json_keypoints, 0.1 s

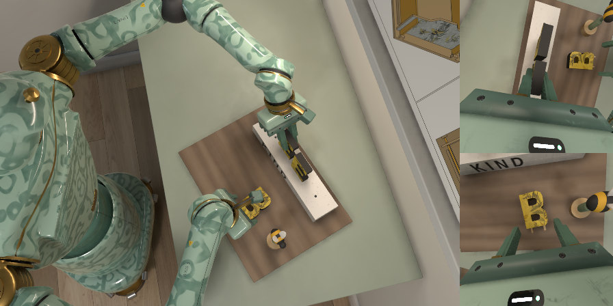R 563 -21 64, 30 27 -91, 67 -75 0, 68. L 670 148 111, 25 -38 -89, -83 -56 0, 17. Base. Camera 568 -231 1090, -4 33 -94, 100 6 -2
{"right": {"points": [526.5, -53.3, 174.0, 533.5, 11.8, 64.2, 592.1, -53.8, 64.3]}, "left": {"points": [639.8, 194.3, 217.8, 654.5, 138.0, 111.2, 685.5, 158.8, 111.0]}, "base": [0.0, 0.0, 0.000]}

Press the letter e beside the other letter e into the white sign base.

{"left": {"points": [639.7, 194.7, 213.0, 658.0, 141.0, 106.4, 681.6, 156.8, 106.3]}}
